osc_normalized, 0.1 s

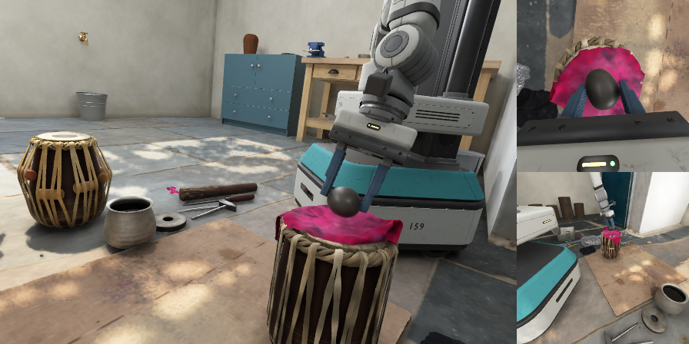R 384 519 296, 32 16 -94, 79 -60 16, 50. Camera 587 908 433, -16 -95 -26, -98 14 10

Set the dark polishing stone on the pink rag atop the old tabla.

[-0.002, 0.005, -0.034, -0.002, 0.000, 0.005, 0.26]
